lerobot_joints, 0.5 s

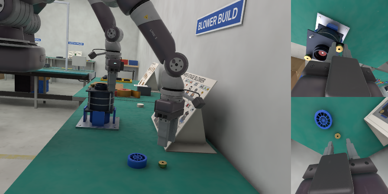R joints 27 59 22 60 -1 39 -153, 501 -417 87, -1 0 -100, 81 58 -1, 43. L joints -33 34 25 88 0 32 29, 415 -41 177, 1 0 -100, -8 -100 0, 24. Torso joints 805. Base. Camera 188 -964 326, 38 91 -18, 92 -37 9
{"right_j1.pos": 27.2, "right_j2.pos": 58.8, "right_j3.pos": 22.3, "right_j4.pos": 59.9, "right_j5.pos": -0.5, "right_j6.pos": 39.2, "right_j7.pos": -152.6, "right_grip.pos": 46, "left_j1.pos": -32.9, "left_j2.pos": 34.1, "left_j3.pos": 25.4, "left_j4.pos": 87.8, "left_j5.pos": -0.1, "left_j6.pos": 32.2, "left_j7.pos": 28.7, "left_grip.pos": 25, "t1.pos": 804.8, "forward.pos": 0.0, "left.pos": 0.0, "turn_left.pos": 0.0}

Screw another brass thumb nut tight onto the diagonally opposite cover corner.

{"right_j1.pos": 27.1, "right_j2.pos": 58.8, "right_j3.pos": 22.3, "right_j4.pos": 59.8, "right_j5.pos": -0.6, "right_j6.pos": 39.2, "right_j7.pos": -152.5, "right_grip.pos": 46, "left_j1.pos": -33.2, "left_j2.pos": 34.1, "left_j3.pos": 25.8, "left_j4.pos": 87.7, "left_j5.pos": -0.4, "left_j6.pos": 31.9, "left_j7.pos": -39.2, "left_grip.pos": 0, "t1.pos": 804.6, "forward.pos": 0.0, "left.pos": -0.1, "turn_left.pos": 0.0}
